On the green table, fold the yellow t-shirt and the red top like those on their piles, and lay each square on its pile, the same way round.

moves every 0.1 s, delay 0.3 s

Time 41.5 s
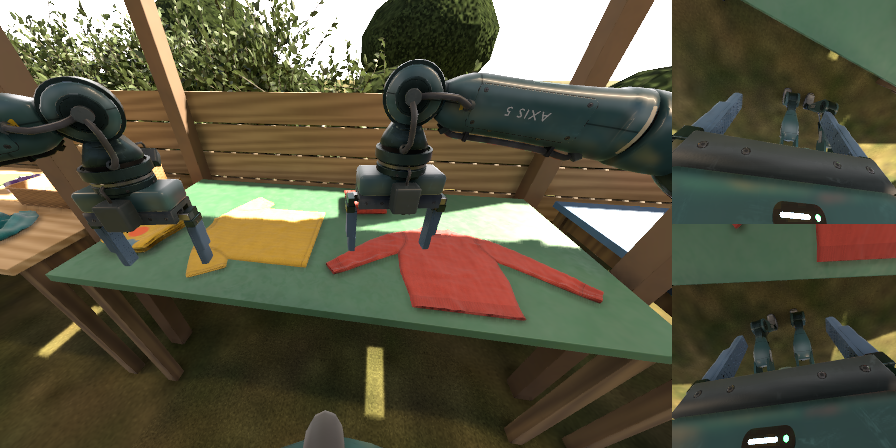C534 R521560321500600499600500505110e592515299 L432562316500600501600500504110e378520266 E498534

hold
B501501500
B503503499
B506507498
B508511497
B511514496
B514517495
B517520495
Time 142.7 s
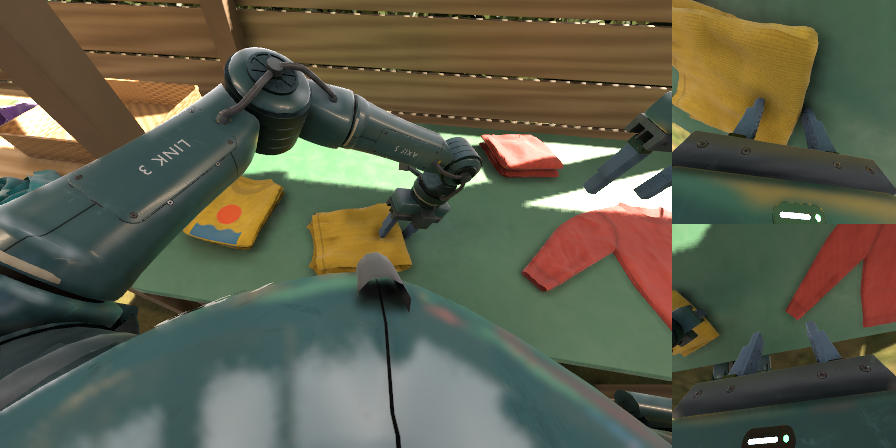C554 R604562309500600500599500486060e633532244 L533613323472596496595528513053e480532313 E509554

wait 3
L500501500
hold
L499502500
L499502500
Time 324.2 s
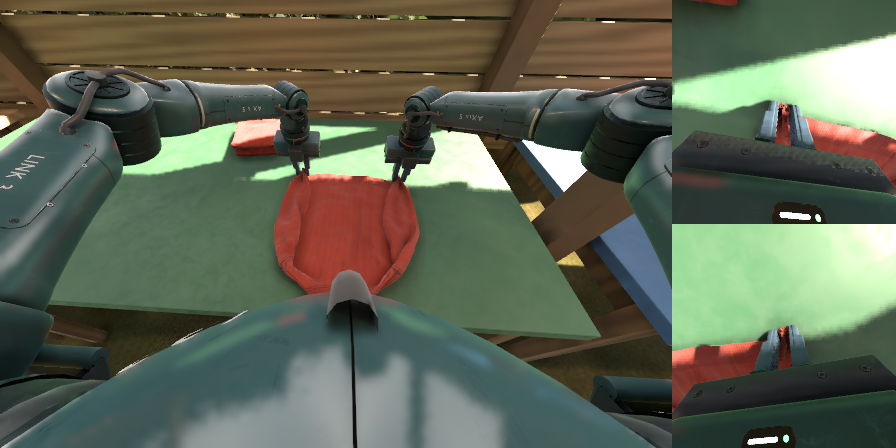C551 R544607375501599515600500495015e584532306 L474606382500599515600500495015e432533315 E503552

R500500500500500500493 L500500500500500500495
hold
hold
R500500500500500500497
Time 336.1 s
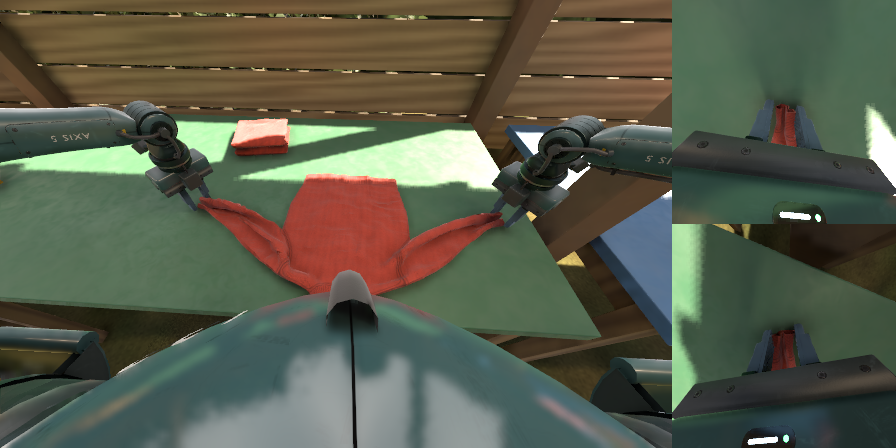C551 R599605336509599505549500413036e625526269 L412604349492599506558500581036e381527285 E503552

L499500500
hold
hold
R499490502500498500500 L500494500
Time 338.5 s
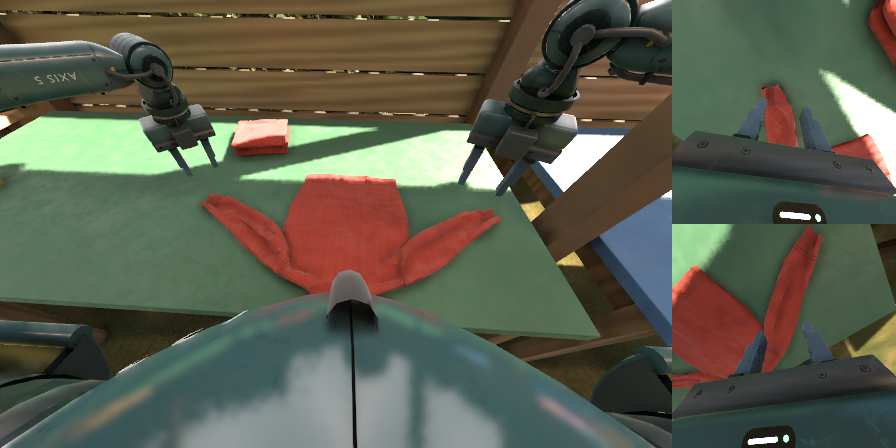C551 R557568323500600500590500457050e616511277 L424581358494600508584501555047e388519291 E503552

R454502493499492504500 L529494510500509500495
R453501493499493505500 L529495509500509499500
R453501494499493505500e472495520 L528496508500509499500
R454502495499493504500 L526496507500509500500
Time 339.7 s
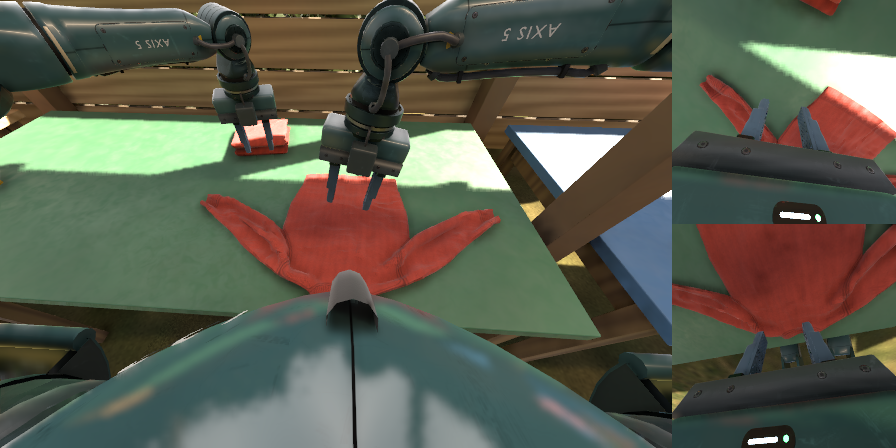C551 R500570315483598493598516487050e581507301 L456576368497599510598501520041e410517306 E503552

R472504499500499503500 L515502503500506500500
R474506499 L514503503500506500500
R475508500500500502500 L514503502500506500500
R476510500500500502500 L513502502500506500500
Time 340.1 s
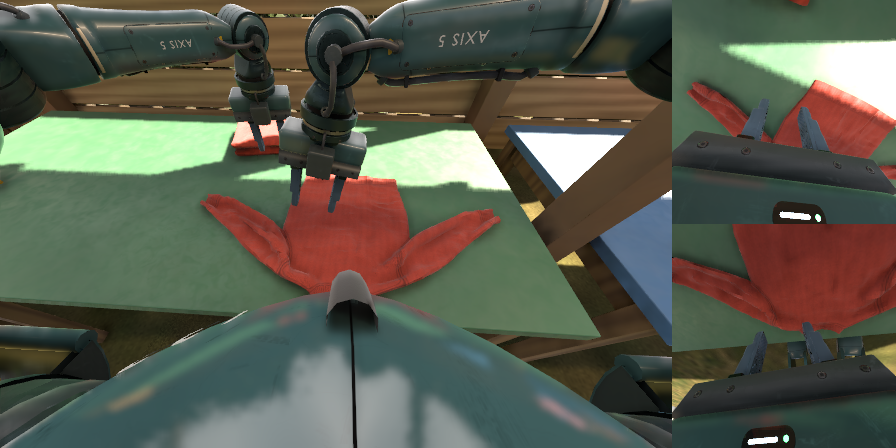C551 R486571315480597491598520492050e570510305 L463576370499600510600500509041e415518309 E503552

R478511500500500502500 L513502502500505500500e511498503
R479510501501500502500 L512502501500505500500
R481509501501500502500e485502501 L510502502500504500500
R488506500 L506502501500503500500
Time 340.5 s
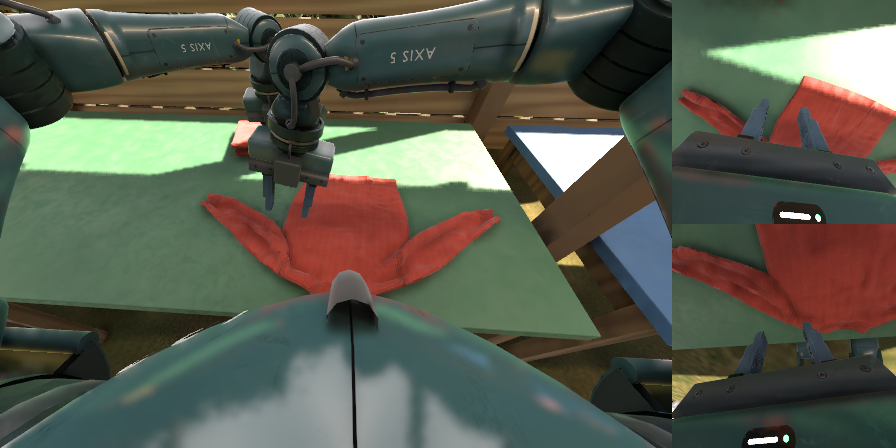C551 R474576315477597491597523493050e561513307 L469578371500600509600500499041e420518310 E503552

hold
L501500500
hold
R500500500 L500501500500500499497
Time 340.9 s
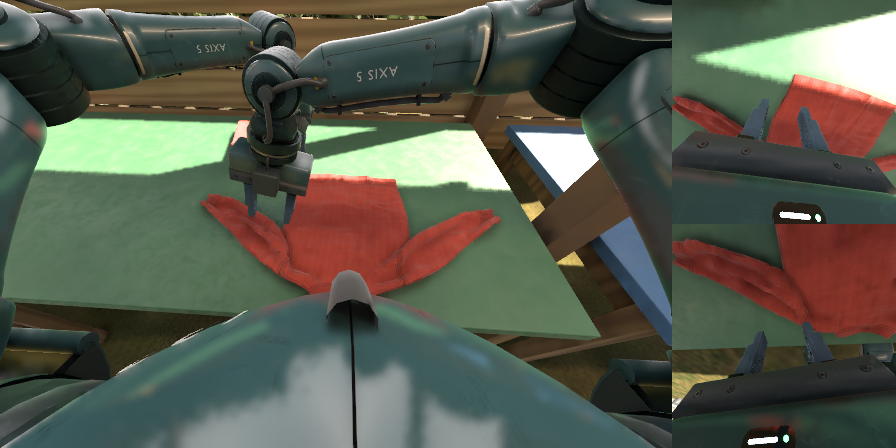C551 R469578315475597492597524493050e556514307 L472579371500600509600501495041e422518311 E503552

R498504500500500499500 L502504501501500499497
R495509499501500497500 L505508502501500499500
R494512498502500495500 L507511503501500499500
R493513499502500495500 L506513503501500498500
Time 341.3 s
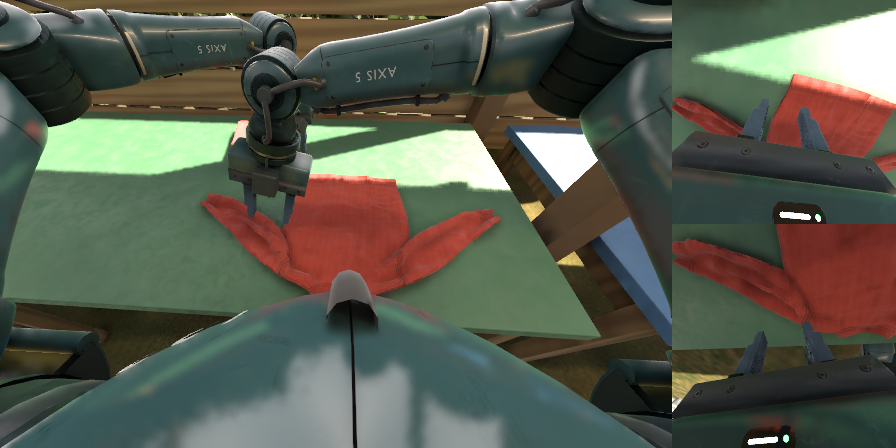C551 R469579315475597492597524493050e556514308 L472579371501600510600500495038e422519311 E503552

R493515499502500494500 L507514503501500498500
R492517499502500494500 L508516504501500498500
R493519499502500493500 L508518504502500497497
R494520499502500493500 L506519502502500497500
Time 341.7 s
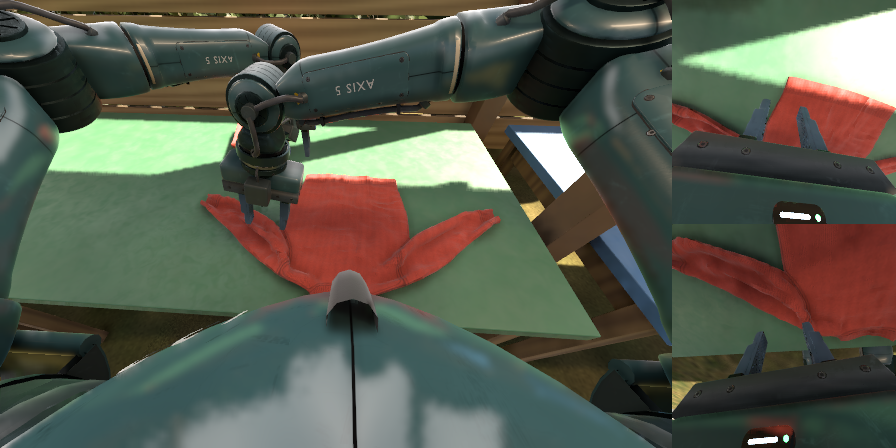C551 R466584314482598494598518493050e548515307 L475584373503599511600498495038e424522312 E503552

R495521499503500492500 L504520501502500497500
R496520499503500493500 L504520501502501497500
R498519499502500495500 L502520501
R500518500501499497500 L500518501
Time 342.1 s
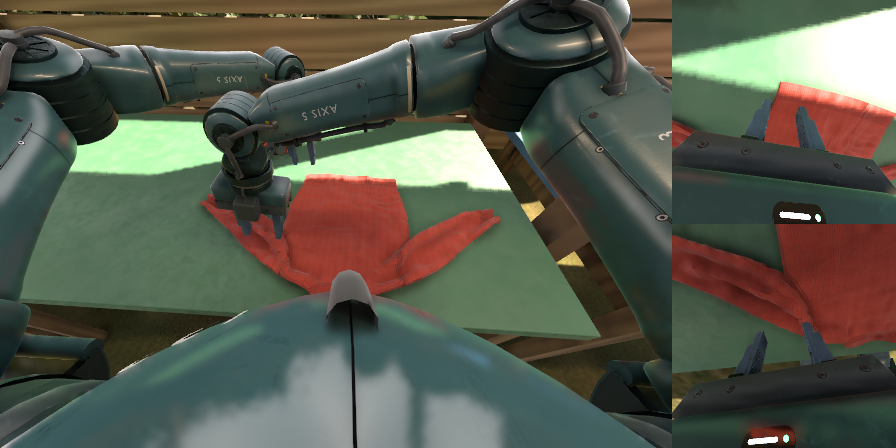C551 R463593314493600497600507494050e538518306 L478592374507599514600494495035e424526313 E503552

R500517500 L500516500
R500515500500500500500 L500514500
R500513500 L500513500
R500511500 L500511500
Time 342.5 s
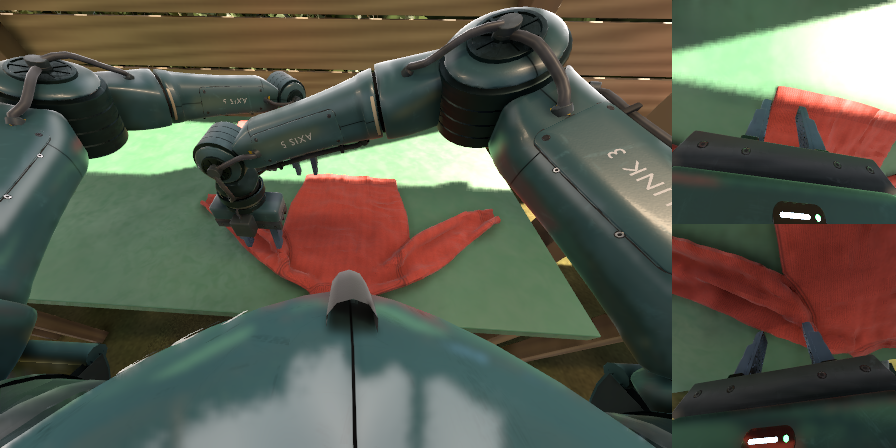C551 R463601313500600500600500495050e533521306 L479600374509599515599492494035e424531314 E503552

R500506500
R500502500 L500502500
hold
hold
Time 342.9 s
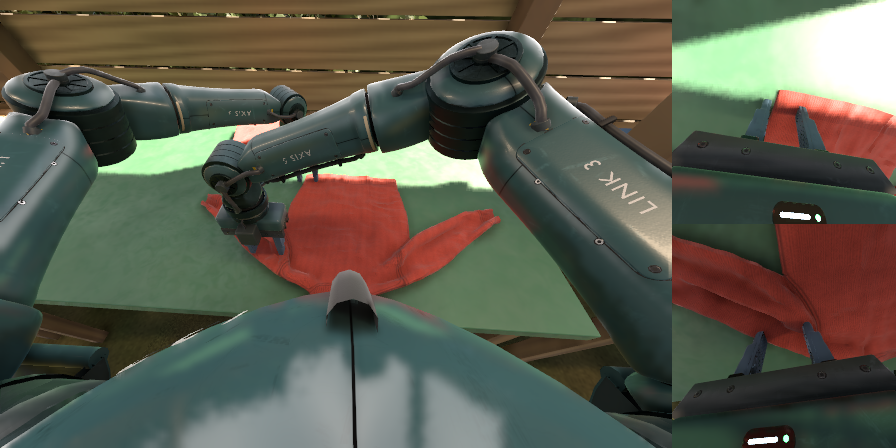C551 R463606313500600500600500495050e533524306 L479605374509599515599492494035e424533314 E503552

R500501500 L501501500
R500502500 L501502500
R500503500 L500503500
R500503500 L500503500
R500503500 L500503500
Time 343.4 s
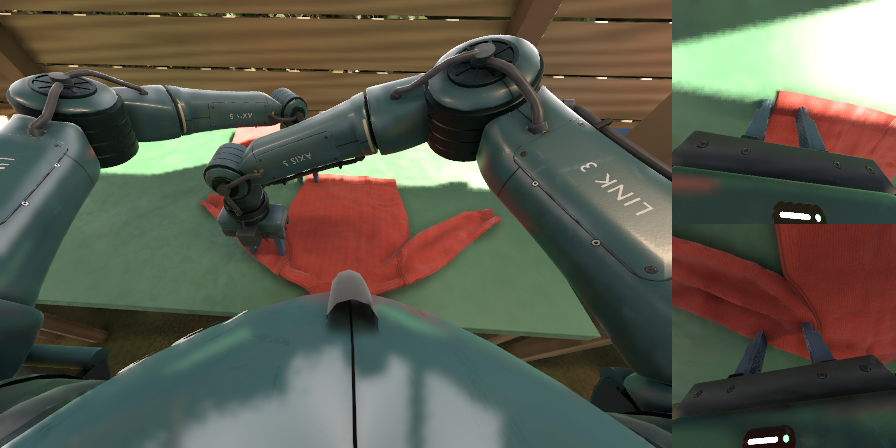C551 R463607313500600500600500495050e533524306 L479606374509599515599492494035e425533314 E503552

R500503500
R499503500 L500504500
R499503500
R501503500500500500493 L500503500500500499495
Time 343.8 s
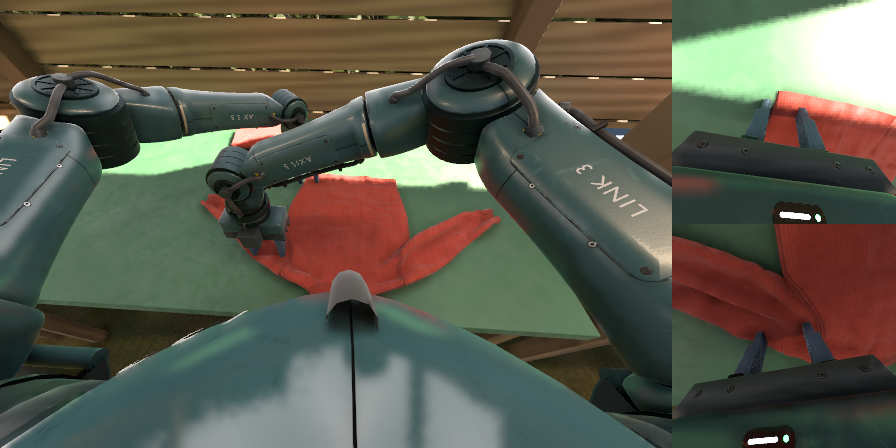C551 R463608314500600500600500495051e532525306 L479606375509598515599492494035e425534314 E503552

R502503500 L501503500
R503503500500500500490 L503503500500500499493
R503502500500500500493 L505503500
R504503500500500500490 L505503500500500499494
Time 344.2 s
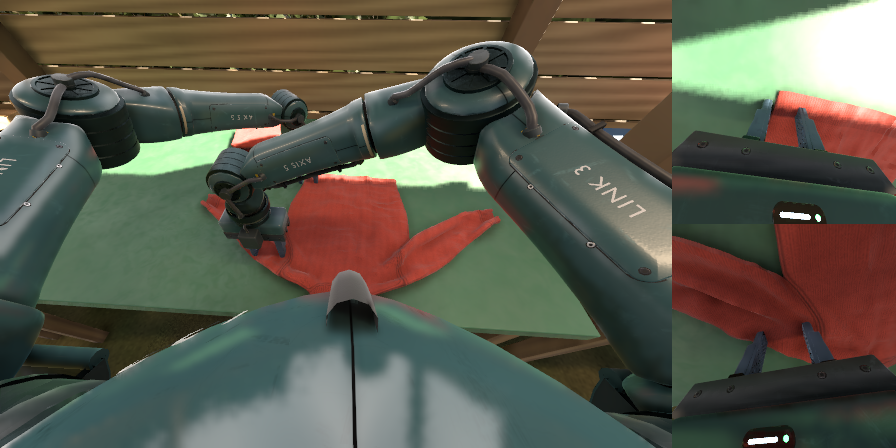C551 R463608314500600500600500495041e533525306 L479606375508598515600492494028e425534314 E503552

R504503500 L505503500
R504503500500500500494 L504502500499500499495
R504503501 L505503500
R504502500499500500493 L503503500500500499495
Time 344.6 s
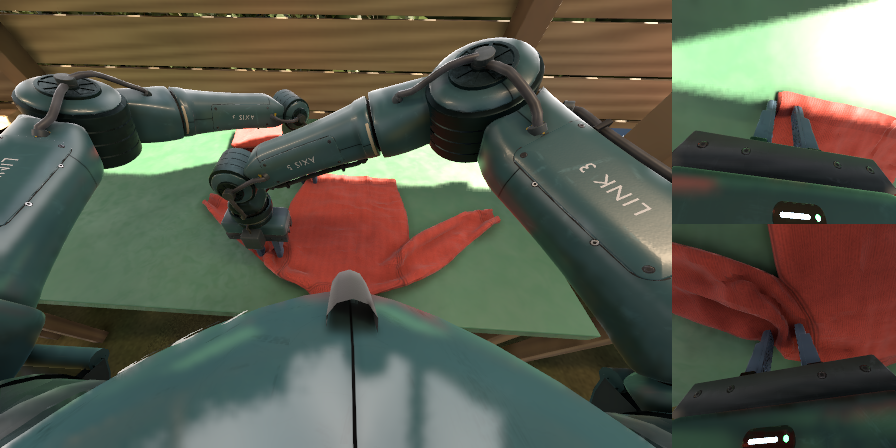C551 R464608313500600500600500495030e534525307 L480606375508598515600493494023e426534314 E503552

R504503500 L503503500
R504503500500500500494 L502503500500500500497
R505503500 L503503500
R504503500500500500495 L502503500500500500497
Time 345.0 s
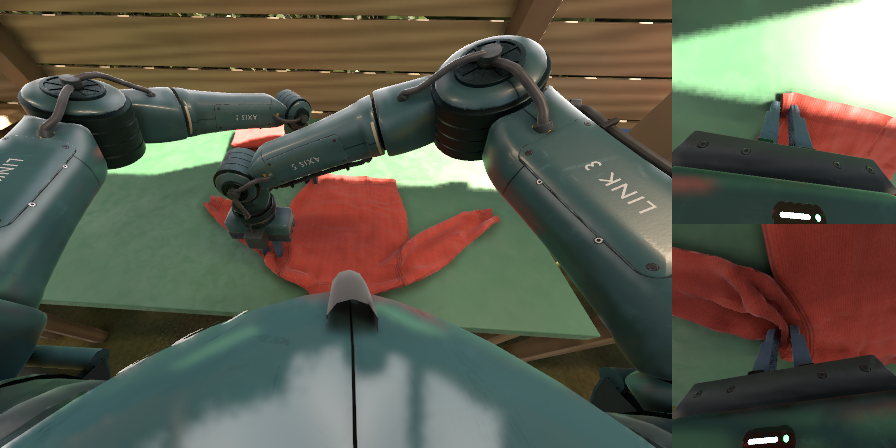C551 R465608313499600500600501495018e535524307 L481606375509598515599492494013e426534314 E503552

R504503500 L502503500
R504503500500500500495 L502504500
R505503500 L503504499
hold
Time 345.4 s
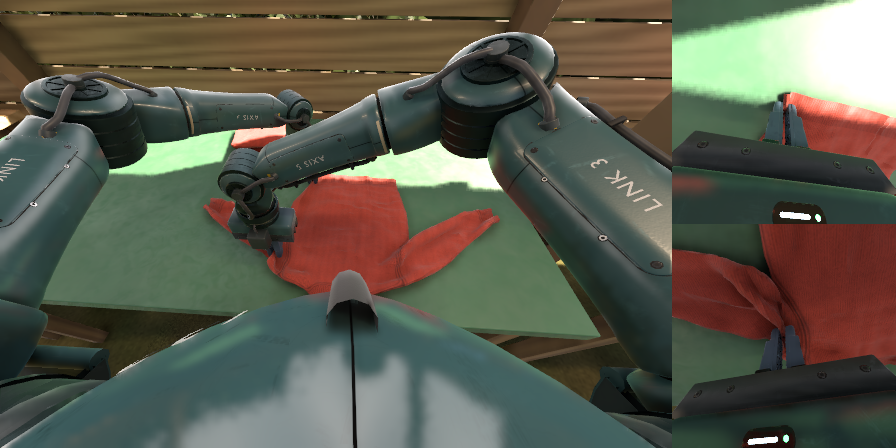C551 R467608313499600500600501495007e536524307 L482606375509598515599492494005e427534315 E503552

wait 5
R502504501
hold
hold
R503501500 L501500500499500502500
R504498500 L503497500499500503500
R503495500 L503494500500500504495
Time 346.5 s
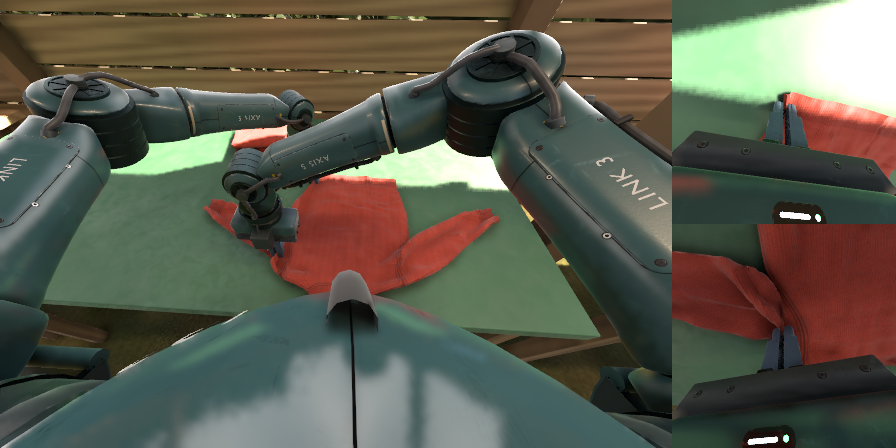C551 R468608313499600500600501495004e537524307 L483606375509598516599492494005e427534315 E503552

R503493500 L503493500500499504500
R503493500 L503494500500499504500
R504493500 L503496500500500504500
R504493500500500501500 L503496500500500505500
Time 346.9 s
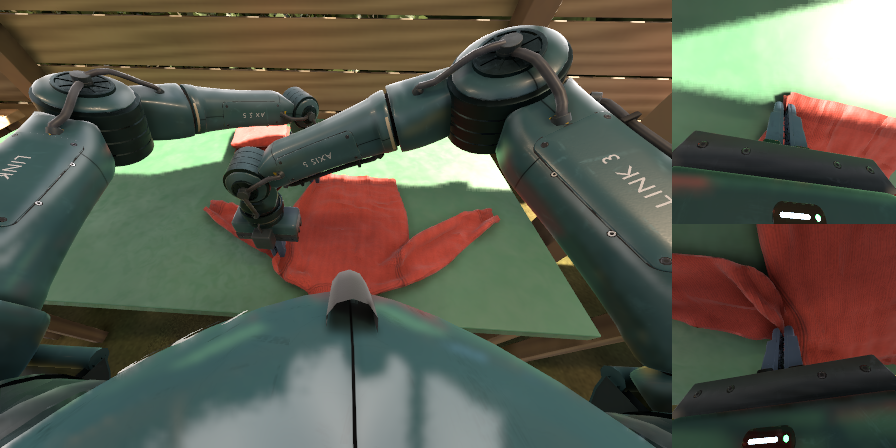C551 R469607313499600500600501495004e539522307 L484604374504599515600496494003e431532315 E503552

R505493500 L503497500500499506500
R506494500 L504498500500499506500
R507494499499500501500 L504498500501499506500
R508494500500500502500 L504498500501499506500
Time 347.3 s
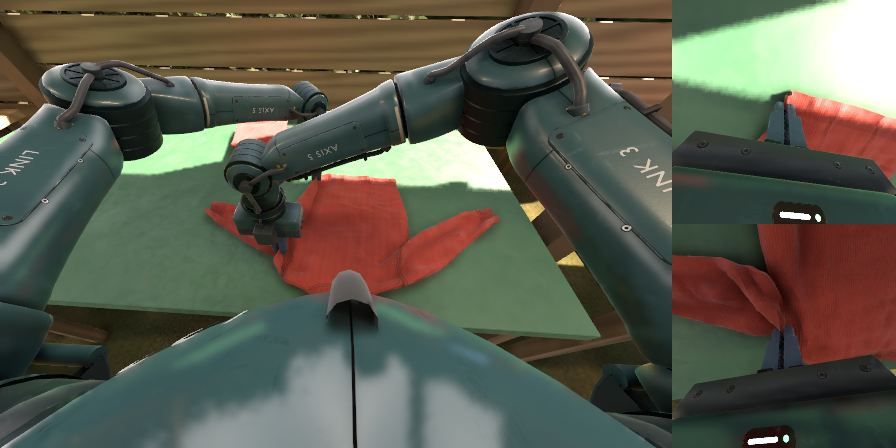C551 R471603313498600500600502494004e542520308 L485603374496599514600504495003e436531316 E503552

R509495500500500503500 L505499499500499507500
R510495499500500504500 L505499499500499507500
R511495499500500504500 L506499500501499507500
R512495499500500504500 L505499500501499507500
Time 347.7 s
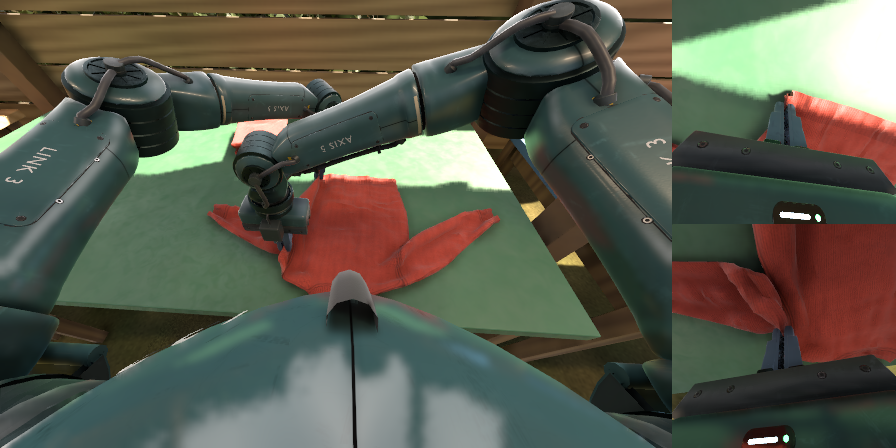C551 R474601313496600500600504495004e547518308 L487602374488598515599513497003e442530316 E503552

R513496499500500504500 L505500500500499508500
R513498500500500504500 L505501500500499508500
R512500500500500504500 L506501499501499507500
R511502499500500504500 L505501500501499507500
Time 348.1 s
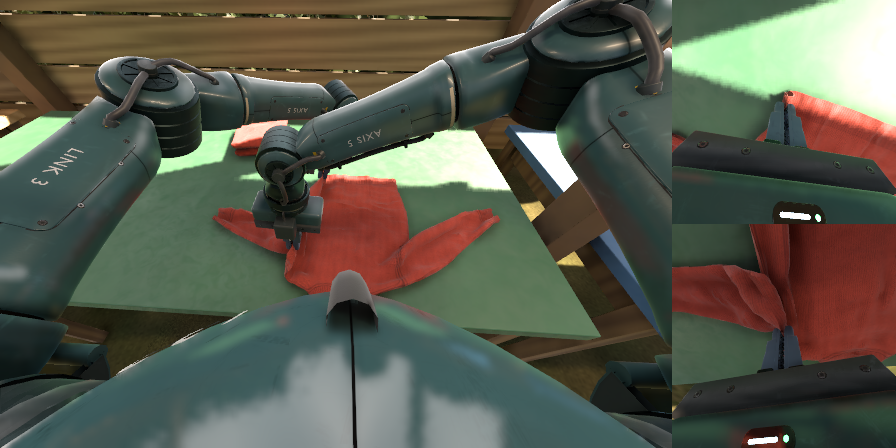C551 R480599312489599500599511494004e556516308 L490601374476596515597525499003e451531316 E503552

R511503499500500505500 L505502500501499507500
R510504500500500504500 L505502500501500507500
R509505499500500504500 L504502500500500506500
R508506499501500504500 L504502500500499505500
